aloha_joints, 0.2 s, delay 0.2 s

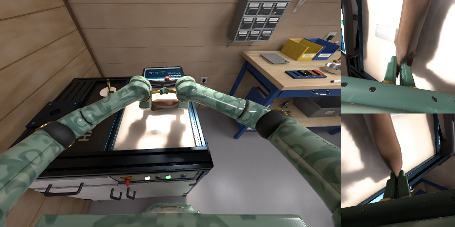R joints 70 17 -73 89 65 -100 8, 596 -58 961, 56 0 -83, 83 -3 56, 4. L joints 63 24 -63 94 63 -101 -3, 599 114 960, 56 -1 -83, -83 2 -56, 8. Torso joints 354. Base. Head 0 49. Camera 139 0 1388, 66 0 -75, 0 -100 0
[1.100, 0.421, -1.092, 1.636, 1.095, -1.762, -0.055, 0.08, 1.229, 0.305, -1.274, 1.548, 1.134, -1.747, 0.142, 0.03, 0.354, 0.000, 0.000, 0.000, 0.000, 0.850]

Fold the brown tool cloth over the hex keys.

[1.080, 0.436, -1.098, 1.672, 1.086, -1.770, -0.032, 0.05, 1.213, 0.316, -1.282, 1.586, 1.127, -1.763, 0.172, 0.01, 0.354, 0.000, 0.000, 0.000, 0.002, 0.851]
